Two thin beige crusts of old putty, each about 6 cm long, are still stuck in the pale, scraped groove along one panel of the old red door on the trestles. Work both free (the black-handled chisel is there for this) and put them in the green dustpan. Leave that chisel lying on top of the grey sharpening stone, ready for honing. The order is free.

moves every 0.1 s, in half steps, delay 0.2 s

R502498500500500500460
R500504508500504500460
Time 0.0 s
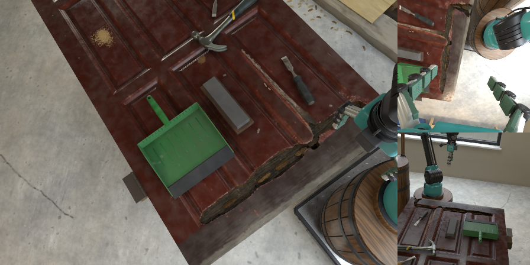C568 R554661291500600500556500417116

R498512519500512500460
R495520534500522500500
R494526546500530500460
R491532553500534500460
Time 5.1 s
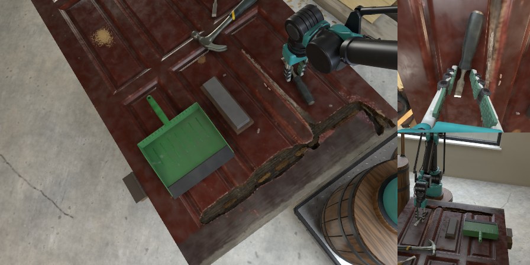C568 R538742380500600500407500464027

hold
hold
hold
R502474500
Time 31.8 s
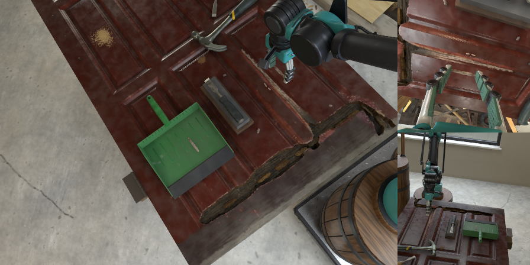C568 R523721372501600500442500581061

R413496440498502502500
R413498440
R411498440
R410496438
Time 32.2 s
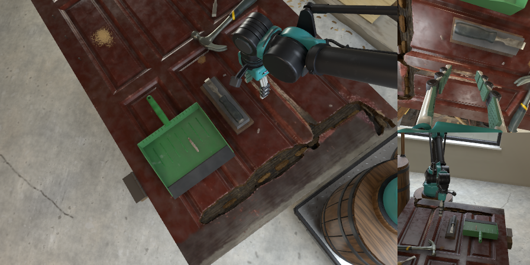C568 R503719359501600500443500582061

R411496440
R413498440500502502500
R413500440
R413502440
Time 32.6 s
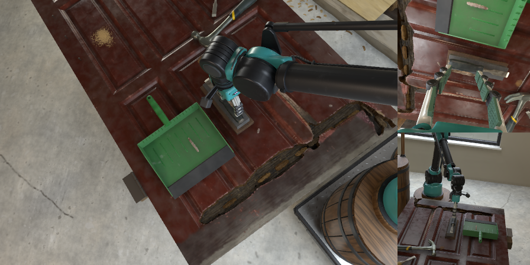C568 R484719346501600500443500582061

R415508441
R427536451
R445564463
R466570475
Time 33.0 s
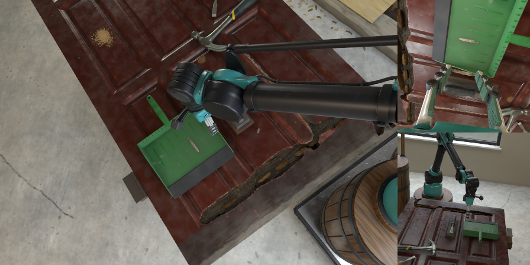C568 R465721333501600501443500582061

R482562484
R492546492
R498532498498500500517
R502516500
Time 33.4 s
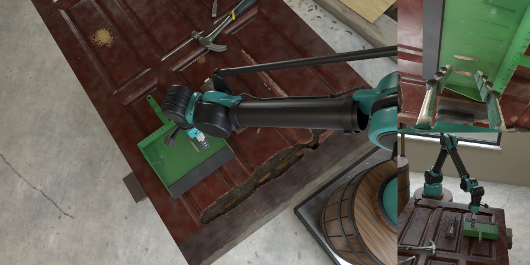C568 R458737328500600500443500582061

hold
hold
hold
hold
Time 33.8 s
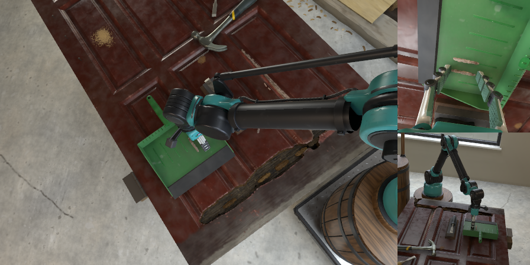C568 R457740328500600500443500582070

R502498500
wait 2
R502496500
hold
R502492500500500500538
R504474499
R507450496
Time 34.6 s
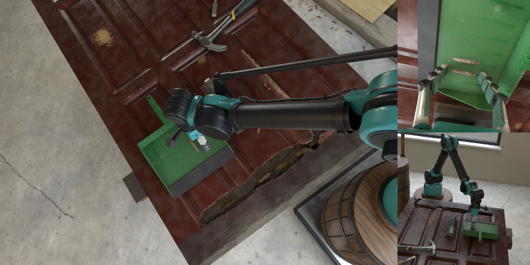C568 R457740328500600500443500582078

R521428491
R534414486
R545410482
R555412479
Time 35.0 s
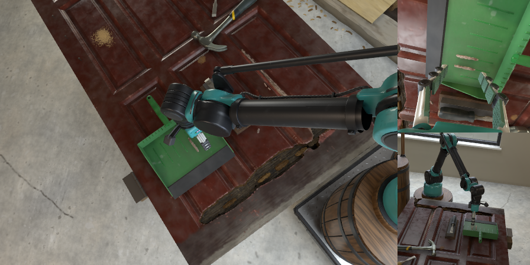C568 R459731327500600499443501582078

R560416476
R562424476
R553440480
R538458485
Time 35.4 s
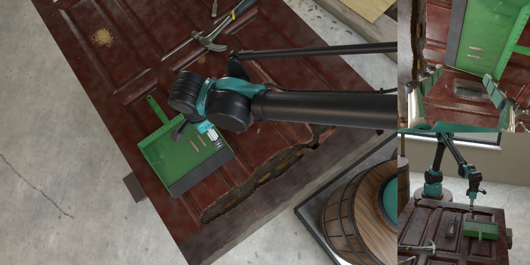C568 R470712323500600500443500582104

R519478492
R507492496
hold
hold
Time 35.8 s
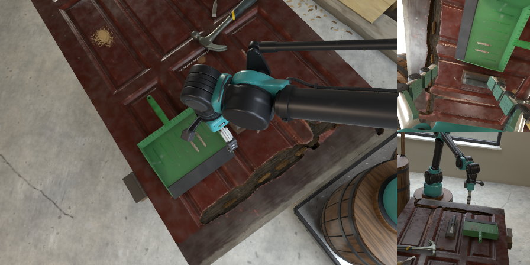C568 R478703320500600500443500582116

hold
hold
hold
hold
